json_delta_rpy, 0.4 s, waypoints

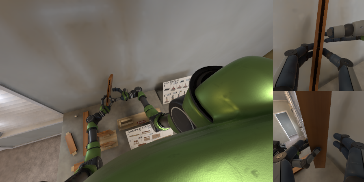R 554 -42 324, 62 78 2, 77 -61 -19, 78, tips 0 -49 146, 12 47 146, -12 47 147. L 564 -2 290, 79 -60 14, -56 -80 -24, 12, tips 0 14 143, 12 -15 146, -12 -15 146. Base. Camera 94 -33 1047, 45 -25 -86, -48 -88 0

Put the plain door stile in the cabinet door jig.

{"right": {"position": {"x": 6.2, "y": -154.0, "z": 38.0}, "rotation": {"roll": -2.1, "pitch": -6.2, "yaw": -9.4}, "thumb": {"thumb_x": 0.0, "thumb_y": 0.1, "thumb_z": 0.1}, "index": {"index_x": 0.0, "index_y": 1.0, "index_z": 0.2}, "middle": {"middle_x": 0.0, "middle_y": 0.2, "middle_z": -0.1}}, "left": {"position": {"x": -5.9, "y": -5.3, "z": -5.1}, "rotation": {"roll": 1.6, "pitch": 0.9, "yaw": -1.5}, "grip": 0.00, "thumb": {"thumb_x": 0.0, "thumb_y": -27.7, "thumb_z": -15.7}, "index": {"index_x": 0.0, "index_y": 24.9, "index_z": -11.9}, "middle": {"middle_x": 0.0, "middle_y": 26.0, "middle_z": -12.0}}, "base": {"forward": 0.0, "left": 0.1, "turn_left": 0.0}}
